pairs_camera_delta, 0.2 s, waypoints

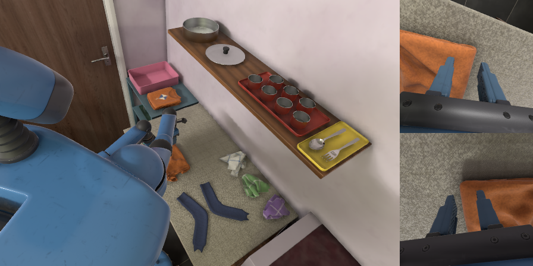R -170 43 1392, -4 64 77, 65 60 -46, 34. L -281 108 1324, -1 62 79, -64 -61 47, 40. Base. Camera 1147, 7 -66 -75

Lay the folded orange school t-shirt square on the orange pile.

R: position x=-2 y=+19 z=+21 rotation rx=-0.6 ry=-0.2 rz=+0.2 | L: position x=-2 y=+19 z=+21 | base forward=+0 left=+0 turn_left=+0.0
